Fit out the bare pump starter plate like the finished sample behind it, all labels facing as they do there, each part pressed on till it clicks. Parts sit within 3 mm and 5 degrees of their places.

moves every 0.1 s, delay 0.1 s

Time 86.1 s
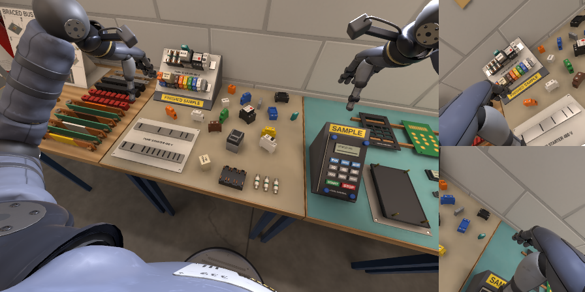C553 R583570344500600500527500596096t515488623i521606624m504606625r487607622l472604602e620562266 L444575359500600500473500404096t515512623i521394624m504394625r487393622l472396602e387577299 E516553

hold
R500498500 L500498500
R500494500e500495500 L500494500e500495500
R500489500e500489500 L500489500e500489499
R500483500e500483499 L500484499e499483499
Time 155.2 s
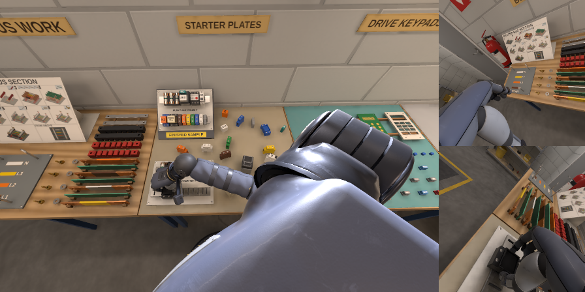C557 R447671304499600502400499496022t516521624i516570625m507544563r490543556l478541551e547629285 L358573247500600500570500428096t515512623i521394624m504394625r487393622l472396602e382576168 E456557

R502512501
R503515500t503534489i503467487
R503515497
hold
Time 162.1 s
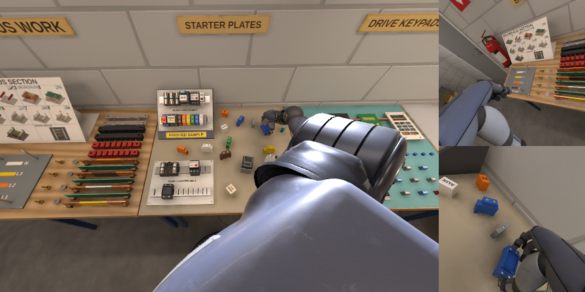C557 R558671384500600499470501595034t515513624i515580625m507544569r490541561l479540555e583615285 L358573247500600500570500428096t515512623i521394624m504394625r487393622l472396602e382576167 E456557

R476472483500483500500e513491496
R473481482500481500500m500500497r499501498l500501498
R472488482500481501500
R473492482500481501500t502518498m500500497r500501498l500501498
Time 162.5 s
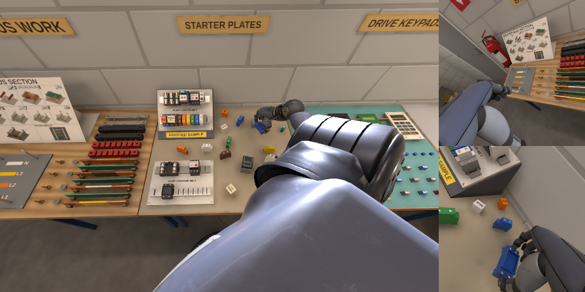C557 R547661377501600500447500585035t515513624i515580625m507544566r490541558l479540553e588612284 L358573247500600500570500428096t515512623i521394624m504394625r487393622l472396602e382576168 E456557

R473495482500481500500
R473496481500481500500
R472496482500482500500m500501499r499502499l500501500
R472497481499482501500
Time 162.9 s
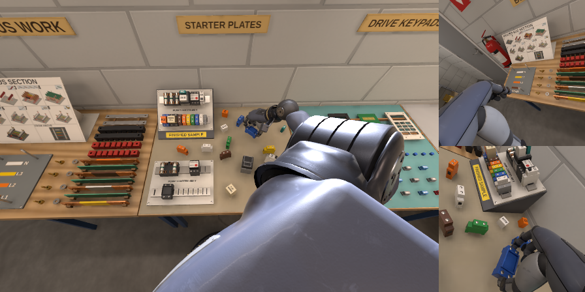C557 R536659369501600500426500567035t516513624i515580625m507544563r490541556l478541551e592608284 L358573247500600500570500428096t515512623i521394624m504394625r487393622l472396602e382576168 E456557

R473497482499481501500
R473497482500481500500
R473497482500481500500
R473497482500481501500
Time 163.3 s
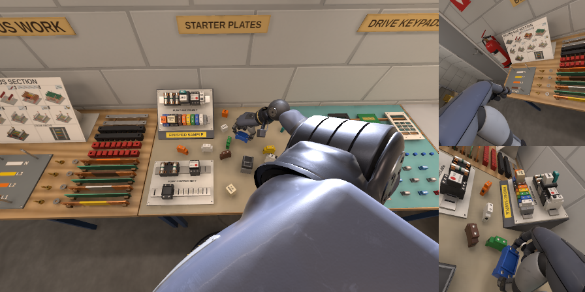C557 R524658361501600500410500544035t516513624i515580625m507545563r490543556l478542551e593606289 L358573247500600500570500428096t515512623i521394624m504394625r487393622l472396602e382575168 E456557

R473496482500482501500
R473497481499482500500
R473497482499481500500e492501516
R473497482500481500500
